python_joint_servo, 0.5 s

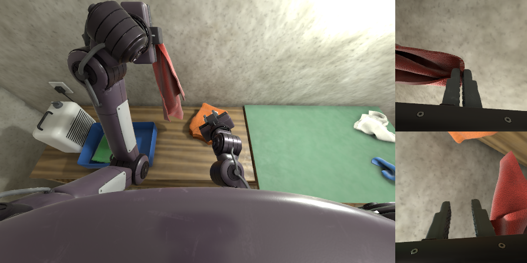R joints -18 3 -37 128 38 -43 -48, 474 -50 293, 86 16 -49, -37 85 -37, 28. L joints 32 -4 -8 128 -44 -100 -42, 559 128 553, 89 0 -46, 46 0 89, 3. Torso joints 845. Base. Head 0 60. Camera 121 0 779, 50 0 -87, 0 -100 0
right.servo_j([-0.319, 0.049, -0.646, 2.231, 0.658, -0.746, -0.835])
right.gripper.move(0.028)
left.servo_j([0.552, -0.065, -0.132, 2.230, -0.767, -1.750, -0.731])
left.gripper.move(0.003)
torso.move(0.845)
base.move(0.000, 0.000, 0.000)
head.move(-0.001, 1.048)

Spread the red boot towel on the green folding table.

right.servo_j([-0.340, 0.012, -0.684, 2.196, 0.584, -0.541, -0.649])
left.servo_j([0.592, -0.033, -0.190, 2.186, -0.762, -1.735, -0.667])
left.gripper.move(0.000)
head.move(0.000, 1.047)
